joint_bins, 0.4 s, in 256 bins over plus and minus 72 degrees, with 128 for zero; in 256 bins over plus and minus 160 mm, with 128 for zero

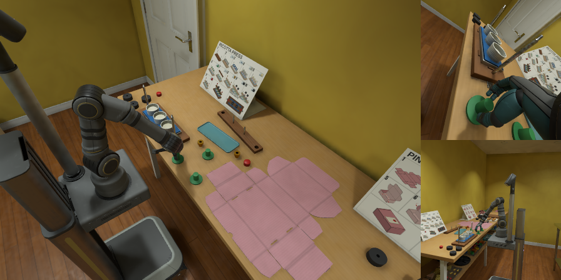R joints -20 2 -45 138 57 47 -120, 359 -20 918, 0 0 -100, 61 79 0, 37, tips 13 15 104, 20 64 105, 5 64 105. Torso joints 539. Base. Camera 42 -739 1780, 41 58 -71, 82 -58 0

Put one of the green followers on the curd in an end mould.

128 128 128 128 128 128 128 44 128 136 128 128 118 128 128 119 128 128 128 128 128
